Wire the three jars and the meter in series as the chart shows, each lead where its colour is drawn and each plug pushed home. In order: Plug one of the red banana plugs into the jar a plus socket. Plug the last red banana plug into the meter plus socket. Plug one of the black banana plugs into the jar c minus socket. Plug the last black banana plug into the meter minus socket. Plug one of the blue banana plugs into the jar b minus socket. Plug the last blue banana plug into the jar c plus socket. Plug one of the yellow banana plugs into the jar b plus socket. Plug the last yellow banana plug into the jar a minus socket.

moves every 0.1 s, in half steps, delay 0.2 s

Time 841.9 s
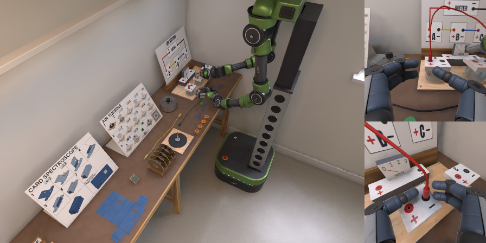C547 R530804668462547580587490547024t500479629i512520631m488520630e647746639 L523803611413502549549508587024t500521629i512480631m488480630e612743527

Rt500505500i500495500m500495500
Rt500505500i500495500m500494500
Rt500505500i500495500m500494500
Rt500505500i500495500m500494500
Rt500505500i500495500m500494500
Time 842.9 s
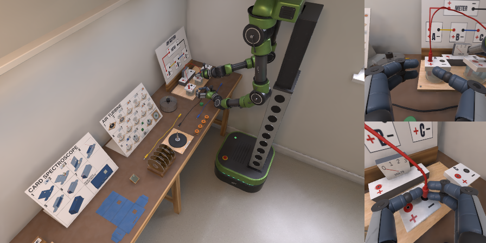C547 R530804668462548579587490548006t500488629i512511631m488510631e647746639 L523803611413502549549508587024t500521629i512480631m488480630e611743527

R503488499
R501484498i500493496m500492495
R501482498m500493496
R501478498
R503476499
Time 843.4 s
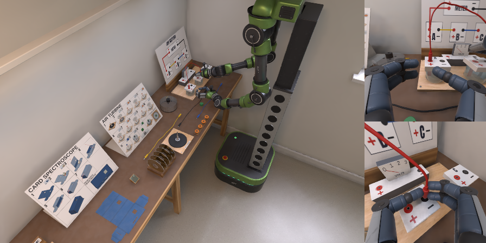C547 R530802668462548579587490548004t500489628i512511631m488510631e648746639 L523803611413502549549508587024t500521629i512480631m488480630e611743527

R503480499
hold
hold
hold
hold
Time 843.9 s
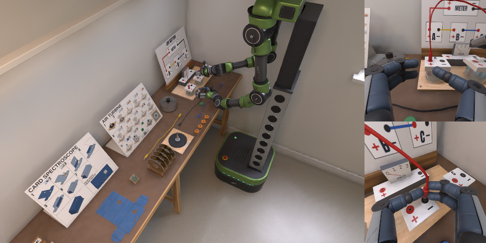C547 R530799667462548579587490548004t500489628i512511631m488510631e649746639 L523803611413502549549508587024t500521629i512480631m488480630e611743527

R477484496502496501500
R451472491503492499500
R422472487501488498500
R407482482502486496500
R401492482502486496500
R399498481502486496500
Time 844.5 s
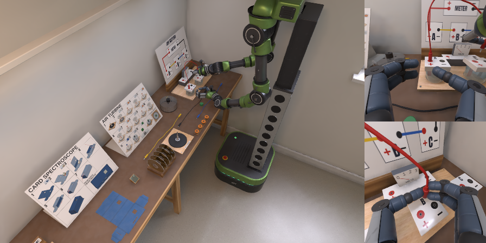C547 R519795666458547577584488553004t500489628i512511631m488510631e641746638 L523803611413502549549508587024t500521629i512480631m488480630e611743527

R399504481502486496500
R403512482502486496500
R423536485502484496500
R446556489500486496500
R472554494499490497500
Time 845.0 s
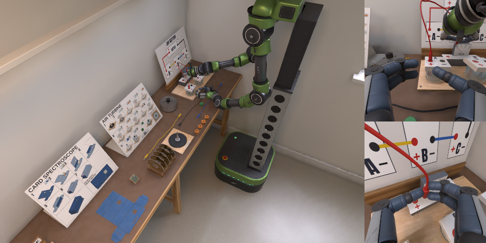C547 R498798662452547574578485561004t500489628i512511631m488510631e621743637 L522803611413502549549508587024t500521629i512480631m488480630e612743527

R488536497
R499520497
R501512498
hold
L502498501
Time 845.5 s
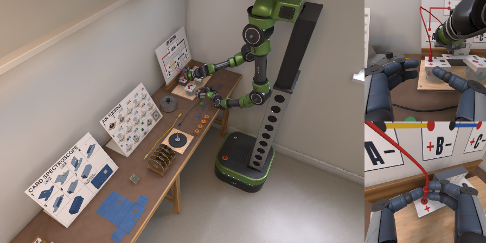C547 R494805661449548572575484564004t500489628i512511631m488510631e615740637 L523803611413502549549508587024t500521629i512480631m488480630e612743526

hold
hold
hold
R504508502502498501500
R505516502504498500500
R505518502504498500500
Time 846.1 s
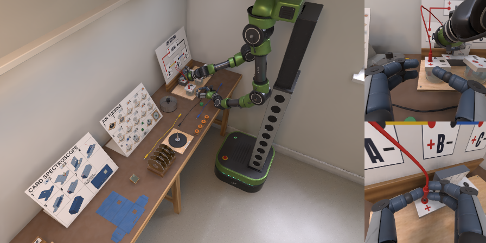C547 R494806661449548572575484564004t500489628i512511631m488510631e614740637 L522803611413502549549508587024t500521629i512480631m488480630e612743526

R502514501
R503512499
R501510498
R503512499
R502510501
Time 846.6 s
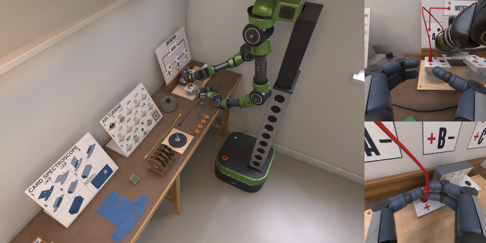C547 R495810661448546572574483564004t500489628i512511631m488510631e613740637 L522803611413502549549508587024t500521629i512480631m488480630e612743526

hold
hold
R503502499
hold
hold
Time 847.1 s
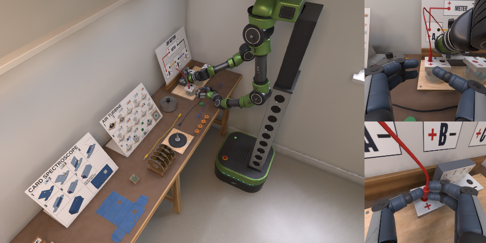C547 R494811661448546572574483564004t500489628i512511631m488510631e611739637 L523803611413502549549508587024t500521629i512480631m488480630e612743526

hold
R503504499
R503508499
R503512499
R503514499
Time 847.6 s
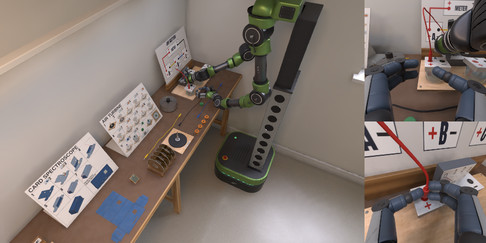C547 R494812661448546572574483564004t500489628i512511630m488510631e611739637 L523803611413502549549508587024t500521629i512480631m488480630e611743526

R504516500
R504518500
R504514502
hold
R504506500
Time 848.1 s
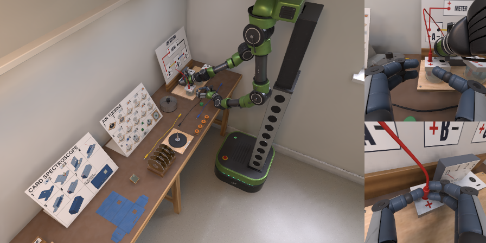C547 R494814661448546572574483564004t500490627i512512630m488511631e608738637 L523803611413502549549508587024t500521629i512480631m488480630e611743527

R504502500
R504498500
R504494500
hold
R504494500
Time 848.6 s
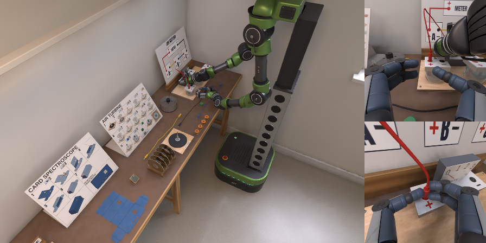C547 R494814661448547572574483565004t500490627i512512630m488511631e609738637 L523803611413502549549508587024t500521629i512480631m488480630e611743527

hold
hold
hold
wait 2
Rt500506497i500494497m500494496
Rt500500499i500499498m500499498
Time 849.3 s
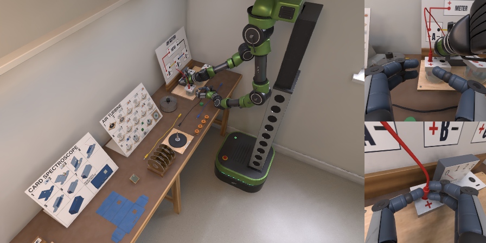C547 R495813661449546572574483564004t500490628i512511631m488510631e610739637 L522803611413502549549508587024t500521629i512480631m488480630e612743526

Rt500493501i500506500m500506499
Rt500490502i500508500m500509500
Rt500490501i500508500m500509500
Rt500495501i500504500
Rm500502500
hold
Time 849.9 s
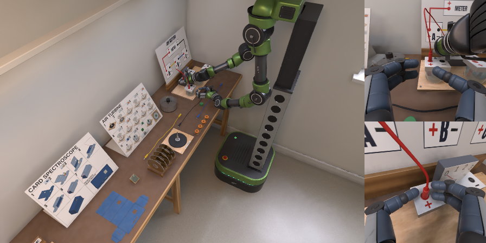C547 R495813661448546572574483564024t500479629i512520630m488519630e610739637 L523803611413502549549508587024t500521629i512480631m488480630e612743526

R510492492
R527478470
R546462457
R565452463
R574448483
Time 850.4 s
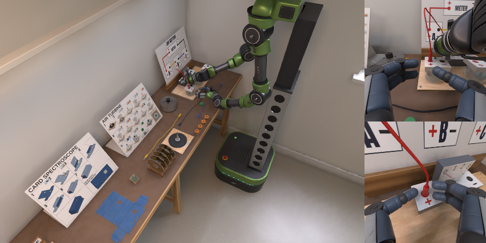C547 R498810658448546572575483564024t500479630i512520630m488520630e616741636 L522803611413502549549508587024t500521629i512480631m488480630e612743526

R578450511
R580454527
R584460533502500501500
R590466530
R594474520
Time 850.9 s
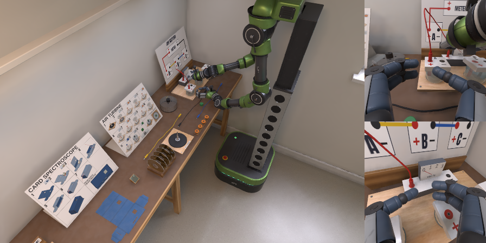C547 R513801658448547572574483565024t500479630i512520630m488520630e637746638 L523803611413502549549508587024t500522629i512480631m488480630e611743527

R599482509
R600486501
R601490495
R599494494
R586496490503496503500t500493500i500508500m500508500 L499498488498500504500t500501500i500499500m500499500
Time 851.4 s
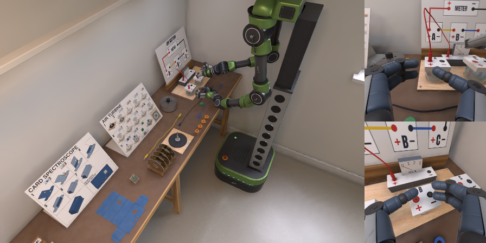C547 R535797660448546572574483565024t500479630i512520630m488520630e658745640 L523803611413502549549508587024t500521629i512480631m488480630e611743527

R560496483507484514500t500484505i500516505m500516505 L491494467492502512500
R536498474511472520500t500478515i500519514m500519514 L485490445487502518500i500499500
R521500468513464525500t500482514i500520515m500520515 L482488433481504522500i500499500
R515500467512460523500i500513509 L469494431479502521500
R515502467509460519500t500494503m500506503 L442502439477502518500
